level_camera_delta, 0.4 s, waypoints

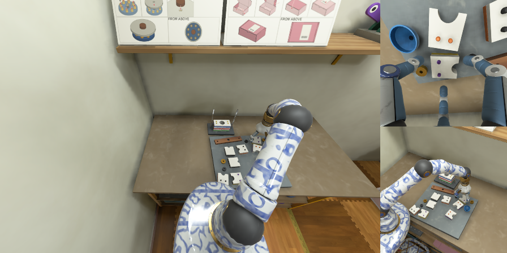R 467 708 514, 5 100 -1, -74 4 67, 82, tips 0 -49 147, 43 25 147, -42 25 147. Base. Camera 776, 0 75 66, 100 0 0

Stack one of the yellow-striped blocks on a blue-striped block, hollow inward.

R499527501500500500498t500500500i499500500m501500500 B500500500
